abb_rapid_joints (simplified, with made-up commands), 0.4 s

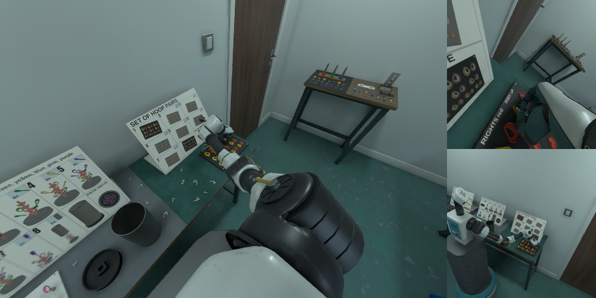R joints 32 26 53 -13 -76 75, 493 -575 13, 0 1 -100, 9 -100 -1, 0, tips 18 36 106, 19 55 108, 6 44 68, -10 41 61, -22 40 54. Torso joints 411. Base. Head -48 47. Camera 49 -65 663, 45 -51 -74, -75 -66 0
MoveAbsJ [32.0,26.4,52.8,-13.0,-75.7,74.6], v10, fine, tool0;
g_MoveTo 0.0;
Set_thumb [17.5,36.1,106.2];
Set_index [19.4,54.5,107.9];
Set_middle [6.3,43.6,67.9];
Set_ring [-9.7,41.4,60.5];
Set_little [-21.8,40.2,54.2];
Set_torso [411.4];
Set_base [0.0,0.0,0.0];
Set_head [-48.4,46.9];

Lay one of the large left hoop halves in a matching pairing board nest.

MoveAbsJ [32.1,26.3,52.4,-13.3,-75.2,74.8], v10, fine, tool0;
Set_thumb [17.6,37.6,105.4];
Set_index [19.4,53.5,106.9];
Set_middle [6.3,43.6,67.6];
Set_ring [-9.7,41.4,60.7];
Set_little [-21.5,41.0,53.3];
Set_base [0.0,0.1,0.0];
